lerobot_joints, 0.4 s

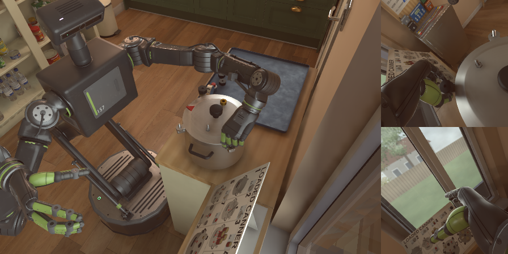R joints 48 55 13 121 59 -78 88, 477 -341 412, 69 68 -25, 72 -66 20, 96, tips 15 -12 123, 21 106 124, 4 106 125, -13 107 122, -28 104 102. L joints 97 15 -72 40 115 -95 -68, 582 86 191, 0 -1 -100, 17 99 -1, 18, tips 16 -23 124, 15 -67 125, 6 -45 63, -10 -42 56, -22 -42 51. Torso joints 300. Base. Camera 815 -396 898, -41 50 -77, 80 60 -4
{"right_j1.pos": 47.9, "right_j2.pos": 55.5, "right_j3.pos": 13.1, "right_j4.pos": 120.6, "right_j5.pos": 59.5, "right_j6.pos": -78.3, "right_j7.pos": 88.1, "right_grip.pos": 100, "right_thumb_x.pos": 15.0, "right_thumb_y.pos": -12.1, "right_thumb_z.pos": 123.1, "right_index_x.pos": 21.1, "right_index_y.pos": 105.7, "right_index_z.pos": 124.2, "right_middle_x.pos": 4.0, "right_middle_y.pos": 106.4, "right_middle_z.pos": 125.3, "right_ring_x.pos": -12.5, "right_ring_y.pos": 106.7, "right_ring_z.pos": 121.6, "right_little_x.pos": -28.2, "right_little_y.pos": 104.4, "right_little_z.pos": 102.2, "left_j1.pos": 97.0, "left_j2.pos": 15.4, "left_j3.pos": -72.3, "left_j4.pos": 40.0, "left_j5.pos": 115.4, "left_j6.pos": -95.4, "left_j7.pos": -68.1, "left_grip.pos": 19, "left_thumb_x.pos": 15.7, "left_thumb_y.pos": -23.2, "left_thumb_z.pos": 124.1, "left_index_x.pos": 14.7, "left_index_y.pos": -67.4, "left_index_z.pos": 124.9, "left_middle_x.pos": 6.3, "left_middle_y.pos": -45.2, "left_middle_z.pos": 62.5, "left_ring_x.pos": -10.4, "left_ring_y.pos": -42.1, "left_ring_z.pos": 56.0, "left_little_x.pos": -21.9, "left_little_y.pos": -42.0, "left_little_z.pos": 51.2, "t1.pos": 299.5, "forward.pos": 0.0, "left.pos": 0.0, "turn_left.pos": 0.0}

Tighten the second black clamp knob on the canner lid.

{"right_j1.pos": 48.0, "right_j2.pos": 55.5, "right_j3.pos": 13.0, "right_j4.pos": 120.6, "right_j5.pos": 59.5, "right_j6.pos": -78.3, "right_j7.pos": 88.1, "right_grip.pos": 100, "right_thumb_x.pos": 14.9, "right_thumb_y.pos": -12.0, "right_thumb_z.pos": 123.1, "right_index_x.pos": 21.1, "right_index_y.pos": 105.6, "right_index_z.pos": 124.3, "right_middle_x.pos": 3.9, "right_middle_y.pos": 106.3, "right_middle_z.pos": 125.3, "right_ring_x.pos": -12.6, "right_ring_y.pos": 106.7, "right_ring_z.pos": 121.6, "right_little_x.pos": -28.2, "right_little_y.pos": 104.3, "right_little_z.pos": 102.2, "left_j1.pos": 97.4, "left_j2.pos": 24.4, "left_j3.pos": -76.3, "left_j4.pos": 58.4, "left_j5.pos": 112.6, "left_j6.pos": -81.0, "left_j7.pos": -43.8, "left_grip.pos": 26, "left_thumb_x.pos": 15.7, "left_thumb_y.pos": -17.8, "left_thumb_z.pos": 124.4, "left_index_x.pos": 14.6, "left_index_y.pos": -73.4, "left_index_z.pos": 125.1, "left_middle_x.pos": 6.3, "left_middle_y.pos": -44.4, "left_middle_z.pos": 63.1, "left_ring_x.pos": -10.5, "left_ring_y.pos": -41.7, "left_ring_z.pos": 56.9, "left_little_x.pos": -21.2, "left_little_y.pos": -41.1, "left_little_z.pos": 52.0, "t1.pos": 299.3, "forward.pos": 0.0, "left.pos": 0.0, "turn_left.pos": 0.0}
